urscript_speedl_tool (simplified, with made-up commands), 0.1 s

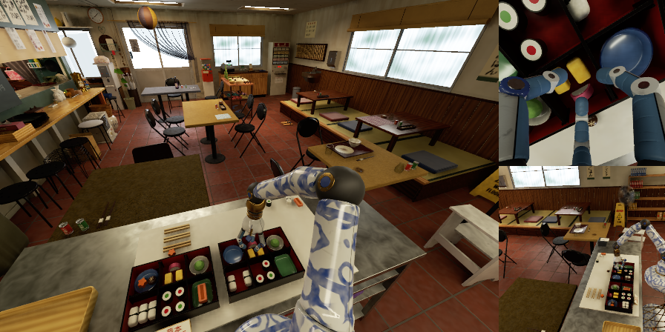R 7 703 477, -8 98 -17, -74 5 67, 40, tips 0 -28 146, 24 14 147, -24 14 146. Base. Camera 1598, 0 55 84, 100 0 0

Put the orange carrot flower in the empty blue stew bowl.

speedl(in_tool([0.076, 0.106, 0.008, -0.10, -0.14, -0.19]), a=5)
rq_move(188)
set_thumb([0.000, 0.018, -0.007])
set_index([-0.033, -0.023, -0.001])
set_middle([0.023, -0.007, -0.001])
set_base([0.000, 0.000, 0.00])
